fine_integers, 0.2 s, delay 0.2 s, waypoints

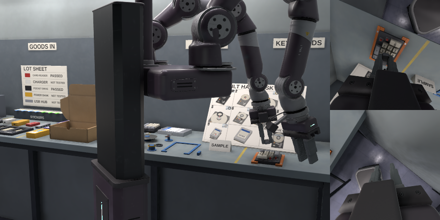R 338 -287 948, 30 -10 -95, -3 -99 10, 28. L 439 -12 931, 17 -9 -98, -75 63 -19, 17. Base. Camera -491 -983 1245, 45 88 -15, 89 -46 0
33814,-28711,94843,30068,-218,4622,2800,43885,-1166,93106,-12826,27260,-2376,1688,0,0,0

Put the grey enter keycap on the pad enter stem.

33869,-28702,94819,30086,-215,4614,2800,45004,-5560,89906,-10881,29566,263,1202,-16,8,0
